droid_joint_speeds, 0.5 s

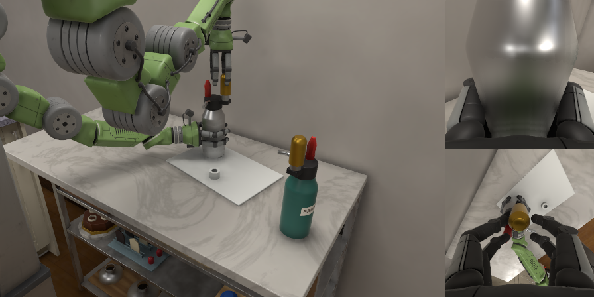R joints -11 31 77 8 115 154 -94, 602 -97 1211, 0 0 -100, -77 -63 0, 38, tips 18 -27 146, 18 27 147, -18 27 147, -18 -26 146. L joints -17 -3 43 30 132 -41 -26, 636 -101 1010, 68 -73 0, -73 -68 0, 30, tips 19 27 144, 18 -19 143, -18 -20 143, -18 19 143. Torso joints 841. Base. Camera -293 -674 1556, 74 46 -49, 54 -84 2

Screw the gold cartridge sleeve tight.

[0.05, -0.09, 0.11, -0.01, -0.04, 0.03, -1.97, 0.70, 0.000, 0.000, 0.000, 0.000, 0.000, 0.000, 0.000, 0.000, 0.000, 0.000, 0.000, 0.000, 0.00, 0.00, -0.01, 0.00, 0.00, 0.00, 0.00, 0.88, 0.000, 0.000, 0.000, 0.000, 0.000, 0.000, 0.000, 0.000, 0.000, 0.000, 0.000, 0.000, 0.001, 0.000, 0.000, 0.000]
